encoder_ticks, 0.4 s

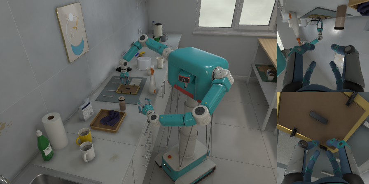R joints 46 102 -78 99 100 -55 68, 324 -589 901, 0 0 -100, 47 -88 0, 30, tips 0 -22 123, 22 0 123, 0 22 123, -21 0 123. L joints 63 31 -76 73 -2 48 22, 461 -51 1015, -18 -98 0, 70 -13 -71, 60, tips 0 37 123, 37 0 123, 0 -37 123, -37 0 123. Torso joints 498. Base. Camera 1083 966 1852, -43 -74 -53, -85 53 -5
2570,3203,1158,3174,3185,1422,2824,30,0,-22,123,22,0,123,0,22,123,-21,0,123,2760,2403,1179,2875,2024,2594,2300,60,0,37,123,37,0,123,0,-37,123,-37,0,123,498,0,0,2048

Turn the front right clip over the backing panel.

2549,3196,1156,3143,3196,1444,3099,30,0,-22,123,22,0,123,0,22,123,-21,0,123,2760,2403,1179,2874,2025,2595,2300,60,0,37,123,37,0,123,0,-37,123,-37,0,123,498,0,0,2048
